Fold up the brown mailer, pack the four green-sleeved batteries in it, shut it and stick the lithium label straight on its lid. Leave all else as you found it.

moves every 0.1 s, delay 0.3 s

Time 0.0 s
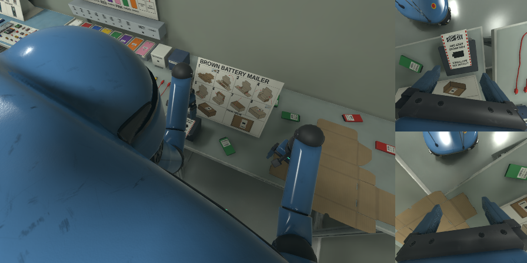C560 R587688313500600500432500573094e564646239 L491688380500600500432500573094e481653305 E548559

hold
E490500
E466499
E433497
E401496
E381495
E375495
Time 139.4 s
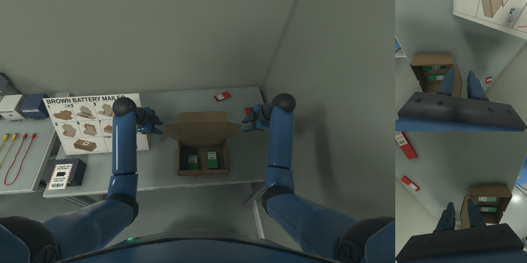C558 R555683365466592522504525403031e565651276 L465683361532592525497475597031e449653270 E500557

R495499492499506500500 L506500492499494500500
R499500489500508502500 L501500489500492498500
R500501487500510503500 L500501487500490497500
R500501487500513503500 L501501487501487497500
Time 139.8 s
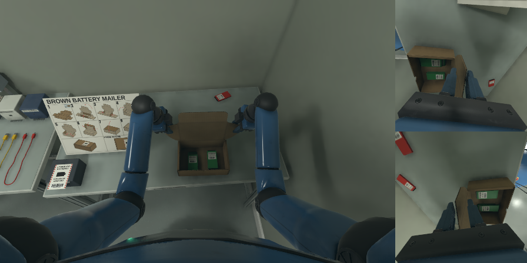C558 R547684363474594522499522403031e560652274 L474684360524594523492478597010e454653270 E500557

R500502487500515503500 L502502487501485496500
R499502487501516504500 L502503486501484496500
R499503488502517504500 L502503487502483496500
R498503489502517504500 L502504488502483496500
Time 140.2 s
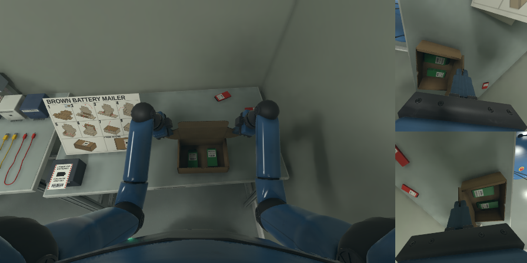C558 R547684358474593526483522404002e560654268 L475684355524593528475478594002e454655265 E500557

R498502490502517504500 L503503490502483495500
R497502491502518505500 L503503492502483495500
R497502493502518505500 L504503493502483495500
R496502494502517505500 L504503493502483495500
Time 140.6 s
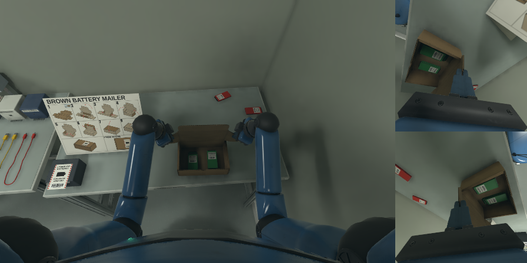C558 R546686352476590536454523414002e559658255 L476685350521590538447478582002e453658253 E500557

R496502494502517505500 L504502494503483495500
R496502494502517505500 L505503494502483495500
R496502494502517505500 L505502494502483495500
R495502494502517506500 L505502494502483495500
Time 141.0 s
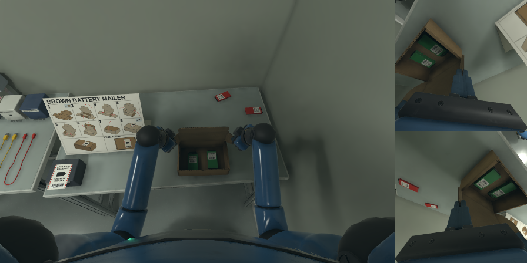C558 R544687349480587545431521430002e559659246 L478687347516587546426480564002e453659245 E500557

R495502494501517506500 L505503495502483494500
R495502495501516506500 L506504496502483494500
R494502496501517506500 L506504496502483494500
R494502496502517506500 L505503496502484494500
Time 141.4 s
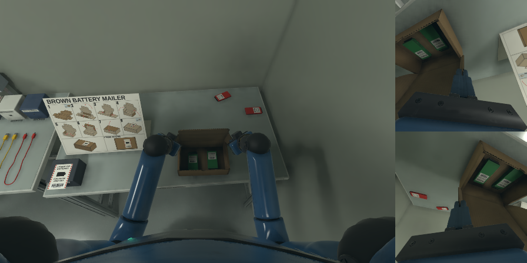C558 R542688347486584553414516452002e559659239 L480687345510584553410484541002e452659240 E500557

R494502496502516506500 L506503496502484494500
R494502497501516507500 L506503497502483493500
R494502497502516507500 L506503497503484493500
R494503496504515507500 L506504496505485494500
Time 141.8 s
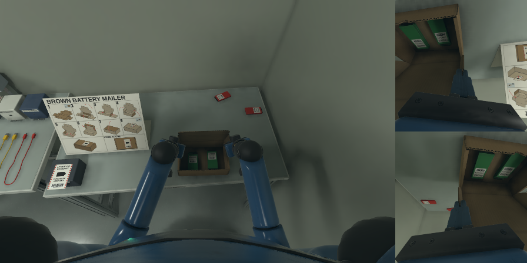C558 R540689345493581558403508476002e560659235 L482688343503581558402492516002e451659237 E500557

R494504495506514507500 L506505495507486494500
R496507492510510505500 L504509492511490495500
R498511489515505503500 L502512489515495498500
R500512488516502502500 L501513488517498500500
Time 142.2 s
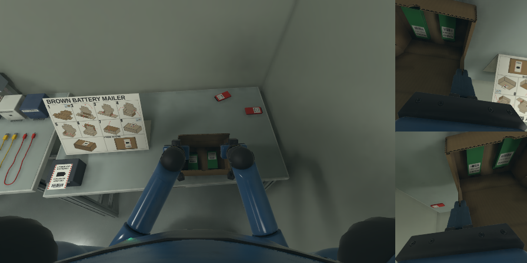C558 R538690343499576565400498500002e562658230 L485690341496577564400502492002e449659235 E500557

R500512489515501501500 L501513489516499500500
R500512491514500501500 L500514492515500500500
R501512494513500500500 L500513494514501501500
R501512495512500500500 L500513495512500501500
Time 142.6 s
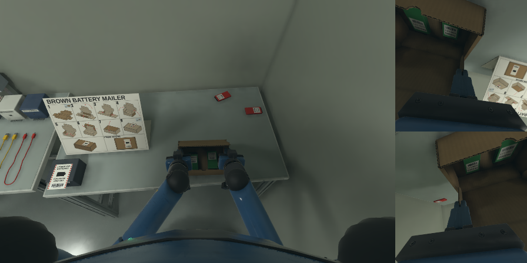C558 R537696339500559581400494505002e568656219 L486695337494559580401506487002e442657226 E500557

R500511495511500501500 L500512495511500500500
R500510495511499500500 L499511495511500501500
R501510496510499499500 L499511496510501502500
R501508497508499498500 L499509497508502503500
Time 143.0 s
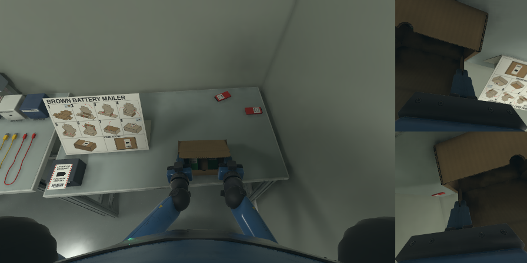C558 R537700337500543590400493503002e571655214 L486700335494544590401508489002e438657223 E500557

R500505498506498498500 L498506498507501503500
R501505499505498498500 L498506499506501503500
R501505499505498498515 L499505500505501503515
hold
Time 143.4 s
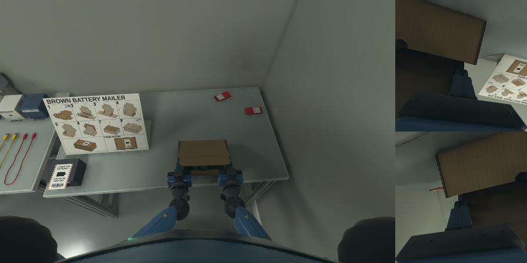C558 R538704335498529596400495499002e572654215 L485704333495529595400505493002e437656224 E500557

L500500500501500500500
R500500499500500500500 L500500500
hold
hold
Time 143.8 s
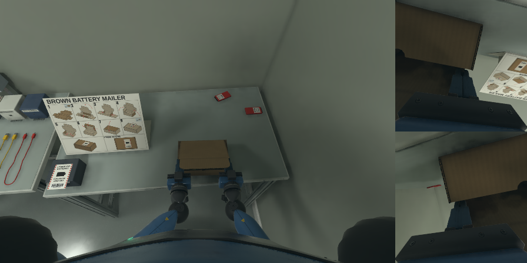C558 R538706335497524597400497498002e572655215 L485705333495525597400503495017e437657224 E500557

hold
hold
R500496490498499496500 L499497489495502499500
R499492479497497493500 L497494479490503497500
R498490478496496491500 L491495480487503497500
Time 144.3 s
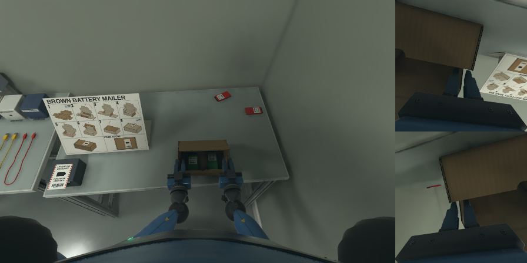C558 R538706335497524597400497498017e572655215 L485706333495524597400503494017e437657225 E500557

R497488481495495489540 L486498486485502497533
R495485485495495488540 L483500493485501497500
R495483489496495488540 L482502500486500497500
R493481491496494488540 L482503506488499496500
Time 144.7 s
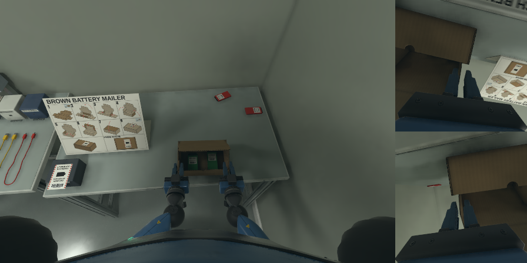C558 R538703328496529596400506494017e577652210 L483704326500537593400506497017e431654218 E500557

R492478492495494488540 L482503511489498496500
R490475493495494488540 L483503518490499496500
R489474494495493487529 L485502524491500495500
R488474495495492486500 L488502533491501493500
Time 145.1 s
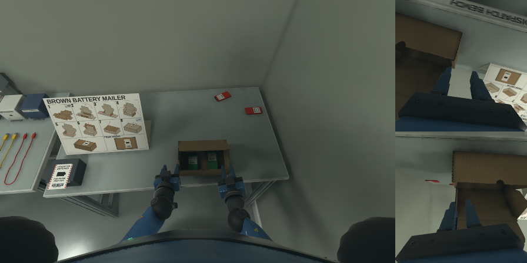C558 R535694322494537593405526483036e585649206 L474705326503558582401511495050e437653210 E500557

R488474497495491486500 L492503541489502492500
R488476500495491487500 L498502545488504492500
R489478502495491487500 L504502544487506491500
R489481504495490486500 L508502539486507490500
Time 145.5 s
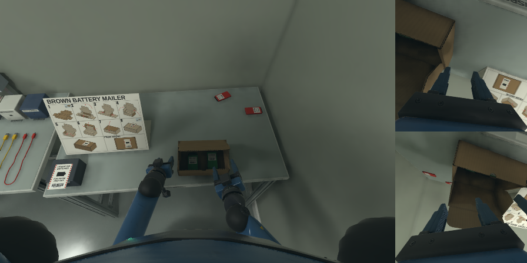C558 R530683319492546588414542470073e588649209 L468706339509568573402520493050e449657222 E500557

R489484506495490486500 L511502533486507490500
R489485509496491487500 L515502529487507490500
R489486510496491487500 L519503526488507489500
R489487511495490486500 L524504523488508489500
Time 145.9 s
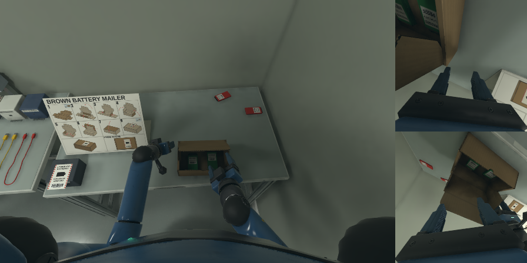C558 R525674320490555583430556455073e583652213 L470707357526579556406533497050e452658248 E500557

R488487511495490487500 L528505520488508490500
R488487511495490487500 L530507515488509490500
R489487510495490487500 L530508508488509490500
R489488509496491487500 L528510500488508491500
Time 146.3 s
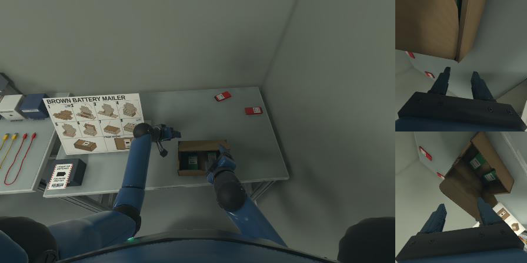C558 R520667324490563577451564442073e574656223 L480709369545582537412548500050e452653271 E500557

R490490509496491487500 L525512493487507491500
R491492508495490487500 L521514487488505492500
R492495509495490487500 L518514484491504494500
R492498509496490487500 L512510488495502497500
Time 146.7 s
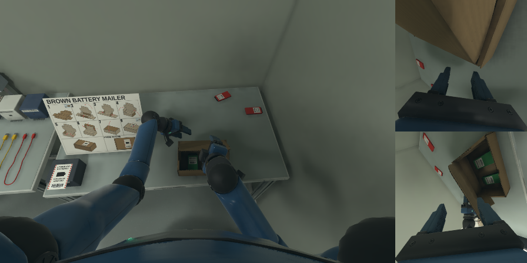C558 R514662328492570571474568431073e564659234 L493713371560579514421561500050e454644288 E500557

R493500508496491488500 L506505494
R496500505497494493500 L502502498
hold
hold
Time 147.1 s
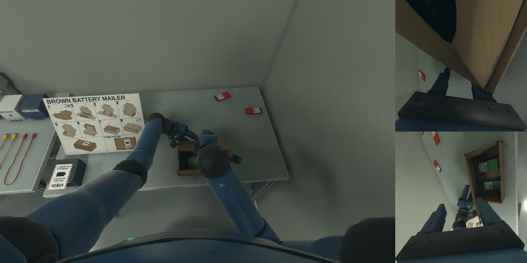C558 R511661332496575566496566425073e558659241 L499718366566575503425567497050e455642292 E500557

R500499499
R500500500
R500503503
R501507506500501500500
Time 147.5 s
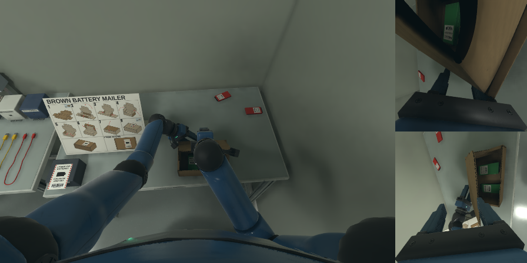C558 R510661334497577564504564423073e555659244 L500719366566575502425566497050e456642292 E500557

R501509506501501500500
R500509504503500500500
R500510500504500500500
R499514497506500501500
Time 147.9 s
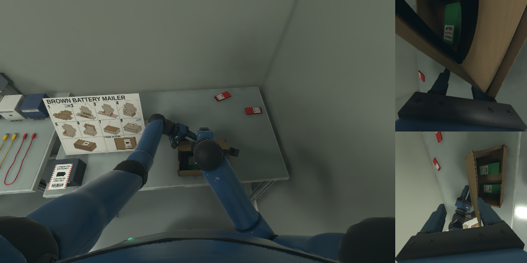C558 R510663335498577564503564423073e555659244 L500719366566575503425566497050e455642292 E500557

R499520494510500501500
R499525491512500500500
R499530492513500500500
R499531495513500501500
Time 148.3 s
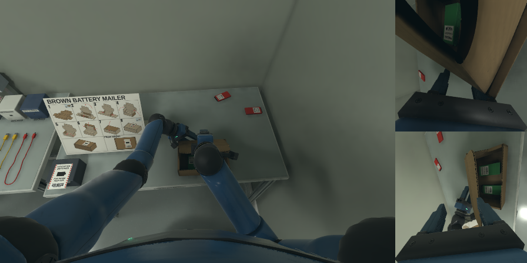C558 R510666334497572569503569428073e561659238 L499719367566575503425566497050e455641293 E500557

R499527499510500501500
R499522503
R499519509501501500500
R500518513497501500500
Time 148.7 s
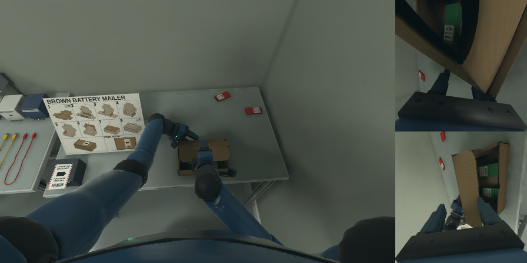C558 R511677329497562579503579439073e570658230 L500719367566575503425566497050e455641293 E500557

R500516514490500500500
R500514513485500499500
R500511510483500499500
R500509507482500499500
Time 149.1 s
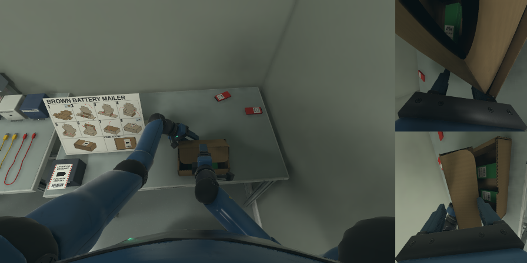C558 R511687333497562578502578438073e567658231 L500719367566575503425566497050e455642292 E500557

R500507506482500499500
R500507506483500499500
R500511504483500499500
R500514501482501499500
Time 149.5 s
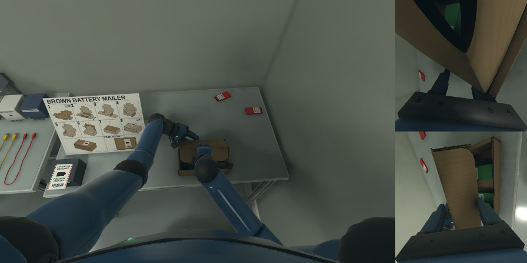C558 R510691337498581559503559419073e558659241 L500719366566575503425566497050e455642292 E500557

R500515500482501499500
R500514500484500500500
R500513499490500500500
R500514497
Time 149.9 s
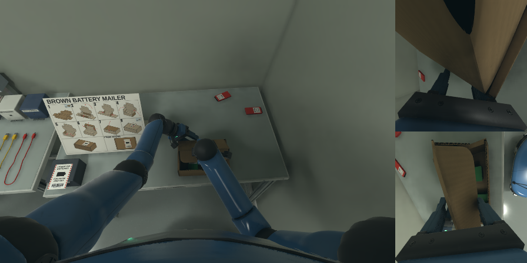C558 R510696338499593538504538408073e553658250 L500719366566575503425566497050e455642292 E500557

R501513496501500500500
R501513496503500500507
R501513495
R500512494
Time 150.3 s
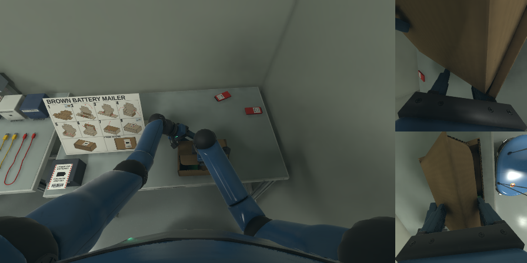C558 R510702337499597524504524403074e551657255 L500719366566575503425566497050e455642292 E500557

R500512492495500500500
R500511492489500500500
R500510493486500500500
R500509496486500499500
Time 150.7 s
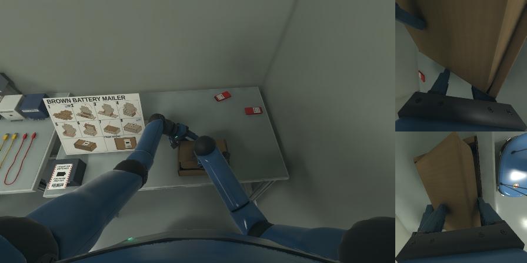C558 R510706335499597526504526403081e552658253 L500719366566575502425566497050e455642293 E500557

R500508497488500499500
R500506498490500500500
R500506499494500500500
R500506499
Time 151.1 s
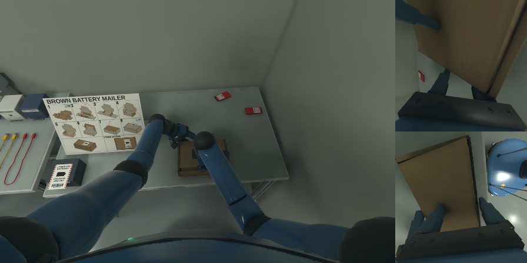C558 R510709333500600510504510401081e549656258 L500719366566575502425566497050e455642292 E500557

R500504499499500500500
R500503499
L500500500
hold
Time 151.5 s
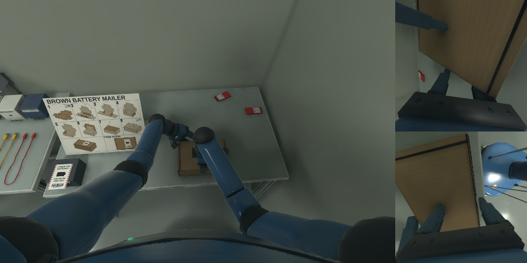C558 R510711333500600501504501400081e548655262 L500719366566575503425566497050e455642292 E500557

R500501499499500500460 L498498501500501500482
R501490500499500501460 L486490507503503502500
R503478502499500502460 L472481513507505504500
R510480512499499505460 L464479510510507506500
R519490522499499507460 L461482503511509508500
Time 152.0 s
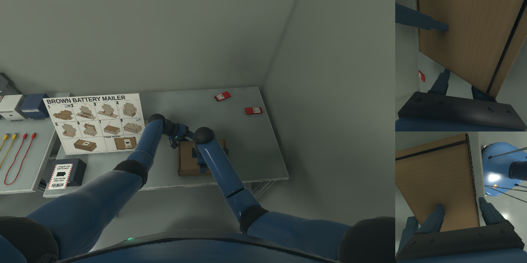C558 R510711333500600501504501400081e548655262 L499718366566575502425566498050e454642292 E500557

R526494529499499508460 L459488495512511510500
R530494533500499509464 L457493488512511510500
R532494534500499509500 L455498481511511510500
R530494532500499508500 L454500476510511510500
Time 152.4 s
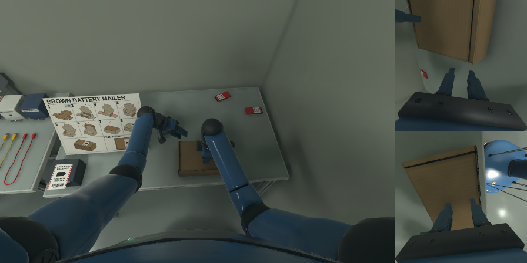C558 R515704339493600500505500400036e549655265 L485710370560580506420559514032e451644288 E500557

R518496519500500505500 L455501472510511510500
R506498505 L455501470510511510500
L454499469509511510500
L454498470509511510500
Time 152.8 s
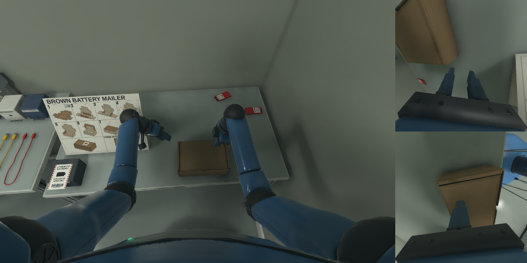C558 R530702354478598499506500400000e554651276 L462708361547587513417539539032e446652272 E500557

L454497472510511510500
L454496473510510510500
L454496473510510510500
L454496473510511511500
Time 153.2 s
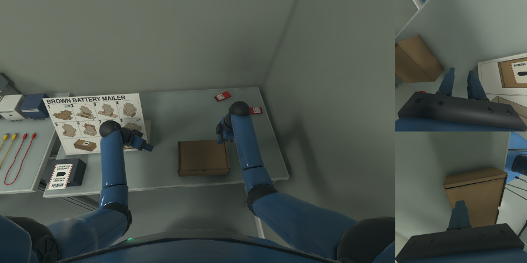C558 R530701355478597499506500400000e554651277 L442707348536591520420519557032e445656259 E500557

L454497472510511511500
L455498470510511511500
L456498469510511511500
R500500500 L457498468509510511500
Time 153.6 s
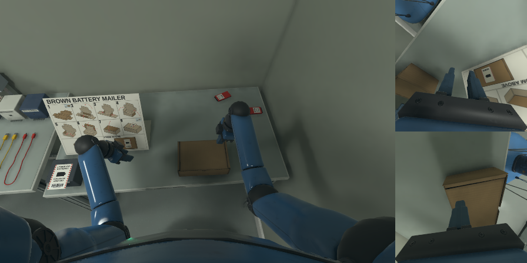C558 R530702355478597499506500400000e554651276 L421705335525592529430497571032e446658248 E500557

L457497468509510511500
L457496469509510512500
L456496471510509512500
L455497472510509512500
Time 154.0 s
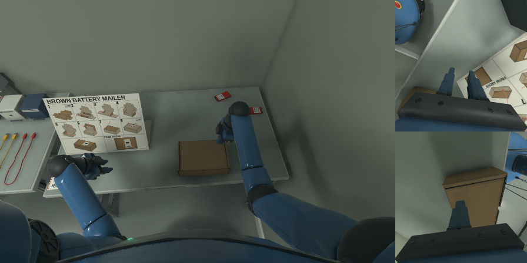C558 R530702355478597499506500400000e554651277 L404704323517591538442478578032e448659243 E500557

L455500476510509513500
L455504480510509513500
L457509484510509513500
L457513488510509513500
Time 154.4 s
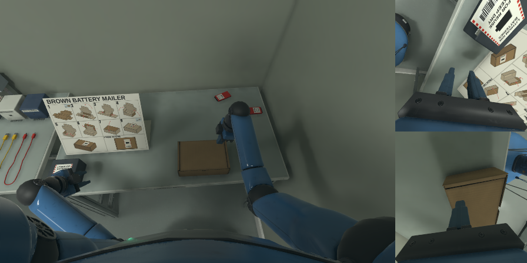C558 R530702355478597499506500400000e554651277 L384702310508586550460457581032e449659241 E500557

L458517490509508513500
L461518491508507513500
L477512494505504509500
L493504497
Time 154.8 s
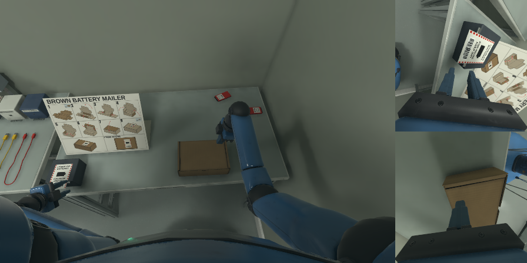C558 R530702355478597499506500400000e554651277 L363707302499577564484437576032e438658242 E500557

hold
hold
hold
hold
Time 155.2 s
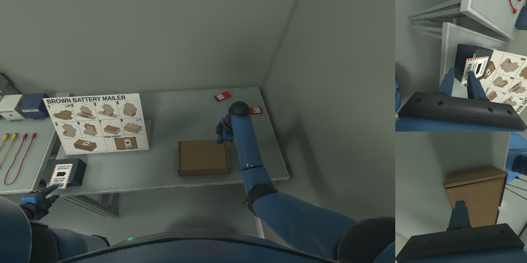C558 R530702355478598499506500400000e555651277 L354711299495572569495431572032e435657243 E500557

L499501509
L498502517501500500500
L498501519
L500500517500500500487
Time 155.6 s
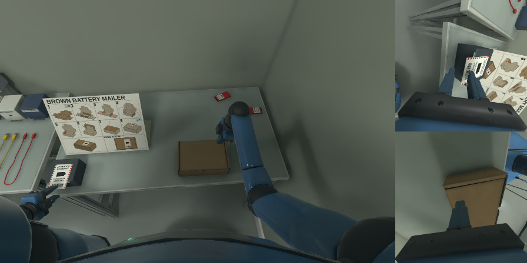C558 R530702355478597499506500400000e554651277 L354711300495572569495431572032e434657243 E500557

L500492510
L500486503
L499489500
L499497501501500500481
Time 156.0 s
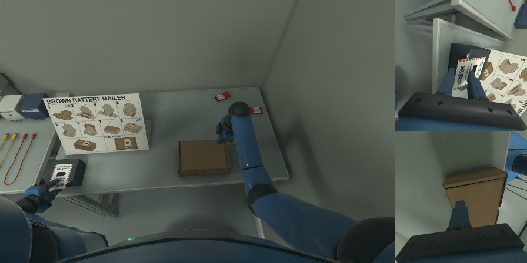C558 R530702355478597499506500400000e554651276 L354711307495572569495431572032e433657244 E500557

hold
L500500500
L500499500500500500500
hold
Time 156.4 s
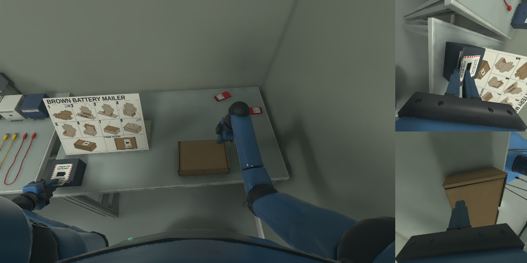C558 R530702355478597499506500400000e554651277 L354707308495572569495430572005e433657245 E500557

hold
L500482493
L502465487
L508462488499499500500
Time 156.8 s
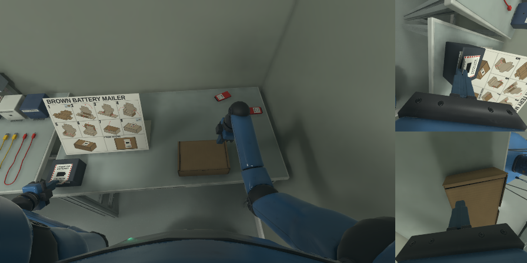C558 R530702355478597499506500400000e554651277 L354707308495572569495430572000e433657245 E500557

L516465494498499500500
L526472504497499500500
L536481513497500499500
L542488519497500499500
